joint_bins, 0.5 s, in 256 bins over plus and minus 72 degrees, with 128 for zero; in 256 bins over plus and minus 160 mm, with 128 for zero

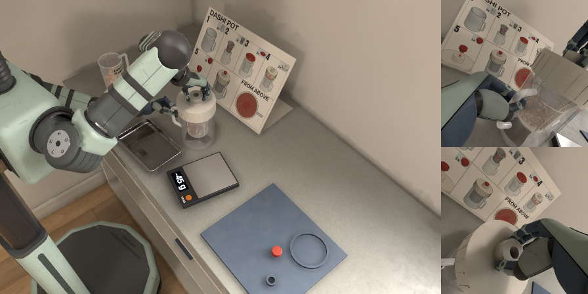R joints 124 17 48 110 61 14 18, 523 -143 209, -1 1 -100, 93 -35 -1, 35, tips 14 15 104, 18 61 105, 3 63 105, -11 55 102. L joints 28 27 109 93 -16 7 -59, 492 -70 104, 14 -98 -17, -99 -14 0, 0, tips 13 -37 103, 18 -41 105, 5 -38 101, -10 -45 100. Torso joints 777. Base. Camera -142 -815 1130, 47 40 -78, 65 -76 0

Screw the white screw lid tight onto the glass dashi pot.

127 87 107 89 141 65 196 62 128 128 128 128 128 128 128 128 128 128 129 129 128 128 128 128 128 128 128 0 128 128 128 128 129 128 128 128 128 128 128 128 128 128 128 128
